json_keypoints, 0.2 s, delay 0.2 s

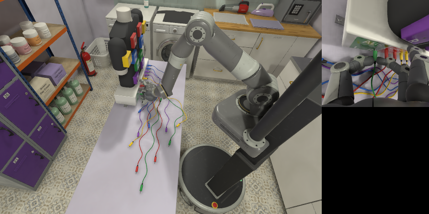R 633 295 48, 74 12 -66, 59 -60 54, 4, tips 0 -15 158, 30 95 177, 0 12 161, -30 95 176. Base. Camera -99 689 887, 51 -39 -76, -58 -82 3
{"arm": {"points": [544.3, 279.9, 127.2, 626.0, 301.9, 41.2, 640.0, 287.6, 54.2], "thumb": [0.0, -15.2, 158.0], "index": [30.3, 94.6, 176.7], "middle": [0.0, 11.9, 160.8], "ring": [-30.3, 94.8, 176.3]}, "base": [0.0, 0.0, 0.000]}

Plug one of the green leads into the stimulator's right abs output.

{"arm": {"points": [548.0, 282.4, 128.0, 631.0, 303.3, 43.3, 642.7, 291.3, 54.2], "thumb": [0.0, 2.7, 146.0], "index": [30.3, 93.7, 176.8], "middle": [0.0, -17.1, 138.8], "ring": [-30.3, 94.1, 176.2]}}
